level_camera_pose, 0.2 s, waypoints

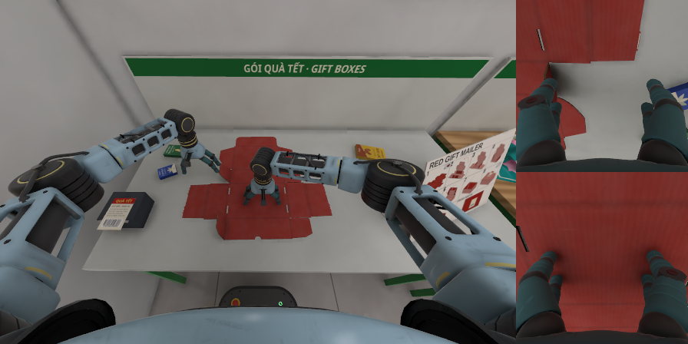R 18 604 341, 0 100 0, -100 0 -2, 112, tips 19 -66 131, 19 66 131, -19 66 131, -19 -66 131. L -231 542 449, 4 100 0, -100 4 -2, 112, tips 19 66 131, 19 -66 131, -19 -67 130, -19 66 131. Base. Head 0 52. Camera 618, 0 79 62, 100 0 0
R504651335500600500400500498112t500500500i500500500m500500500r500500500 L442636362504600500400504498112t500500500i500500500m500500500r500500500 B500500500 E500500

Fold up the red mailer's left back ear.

R505654335500600500400500498101t500505503i500496502m500495502r500508503 L455637363509600500400509498112i500490495m500492497 B500500499 E499500
